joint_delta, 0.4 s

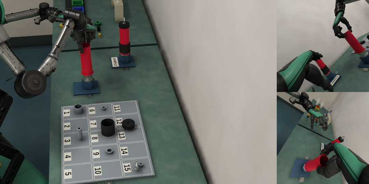R joints 11 36 -7 120 48 -81 -11, 448 -212 208, 3 -2 -100, 81 59 1, 39, tips 15 18 124, 24 71 125, 6 73 125, -10 43 56, -22 41 51. L joints 30 7 -16 63 95 -57 -86, 571 -13 156, 26 -66 -70, -26 65 -71, 96, tips 15 12 123, 21 -106 124, 4 -106 125, -12 -107 122, -28 -104 102. Torso joints 342. Base. Camera -525 -1660 1184, 54 61 -58, 75 -67 0

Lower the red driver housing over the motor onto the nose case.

R496500502495502505496485t501520496i498491498m501488497r500500500l500500500 B500500500
